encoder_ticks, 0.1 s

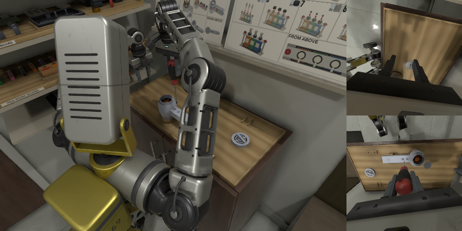R joints 135 -9 -108 46 -41 104 57, 430 62 301, 0 0 -100, 5 100 0, 33. L joints 126 43 -121 73 116 -93 96, 513 313 160, 0 0 -100, 96 -30 0, 45. Torso joints 267. Base. Camera -110 -346 683, 58 47 -67, 56 -82 -9
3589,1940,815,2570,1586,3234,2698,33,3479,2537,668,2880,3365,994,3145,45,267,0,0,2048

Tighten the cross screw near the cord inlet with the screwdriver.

3585,1975,835,2623,1567,3222,2479,18,3479,2537,668,2881,3365,996,3146,45,268,0,0,2048
